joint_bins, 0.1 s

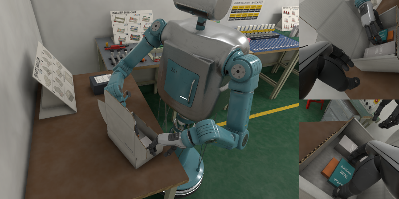R joints 43 23 -52 98 65 -73 -39, 416 -28 40, 0 0 -100, 1 100 0, 78, tips 15 0 124, 21 93 126, 4 93 125. L joints 9 17 4 128 50 -88 -28, 418 189 122, 14 -15 -98, -66 72 -21, 29, tips 15 -25 124, 21 -69 125, 4 -69 125. Torso joints 319. Base. Camera 789 501 766, -53 -58 -62, -77 64 7

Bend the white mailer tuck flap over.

129 128 127 126 130 128 128 207 128 128 128 128 128 128 128 128 128 129 136 123 127 131 133 134 78 128 128 128 128 128 128 128 128 128 136 128 128 128
